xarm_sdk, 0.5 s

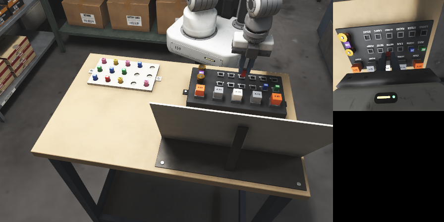R 327 297 127, 1 -1 -100, -38 93 -1, 13. Base. Camera 1002 433 679, -54 -36 -76, -53 85 -2
arm.set_servo_cartesian([326.6, 296.6, 126.8, -179.4, 0.2, -157.9])
arm.set_gripper_position(97)
base.move(0.0, 0.0, 0.0)

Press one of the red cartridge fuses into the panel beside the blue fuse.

arm.set_servo_cartesian([317.0, 338.3, 89.6, -179.8, 0.1, -157.9])
arm.set_gripper_position(0)
